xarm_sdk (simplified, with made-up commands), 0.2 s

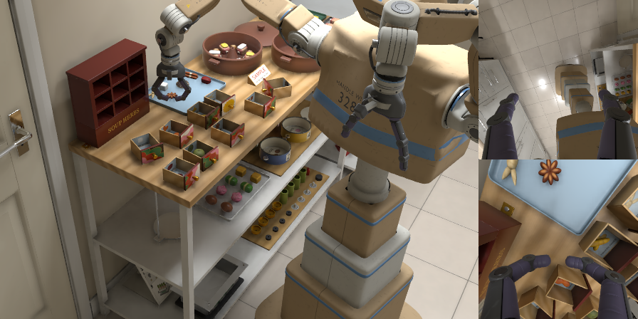R 248 -648 76, 1 1 -100, -69 72 0, 20, tips 0 -19 130, 0 18 131. L 364 186 418, 0 0 -100, 0 -100 0, 126, tips 0 75 146, 0 -74 147. Base. Camera 1266 682 1158, -56 -55 -62, -72 69 4
right.set_servo_cartesian([248.5, -648.5, 75.6, -179.9, 0.6, -136.2])
right.set_gripper_position(138)
right.move_thumb(0.0, -19.0, 130.4)
right.move_index(0.0, 18.0, 130.7)
left.set_servo_cartesian([364.3, 186.3, 418.2, -179.9, 0.2, 0.0])
left.set_gripper_position(850)
left.move_thumb(0.0, 74.5, 146.0)
left.move_index(0.0, -74.1, 146.5)
base.move(0.0, 0.0, 0.0)

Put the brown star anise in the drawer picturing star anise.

right.set_servo_cartesian([216.1, -692.8, 75.1, -179.8, 0.1, -124.3])
right.set_gripper_position(136)
right.move_thumb(0.0, -18.9, 130.4)
right.move_index(0.0, 17.9, 130.6)
left.set_servo_cartesian([364.1, 186.2, 418.3, -180.0, 0.1, 0.0])
base.move(0.0, 0.1, 0.0)
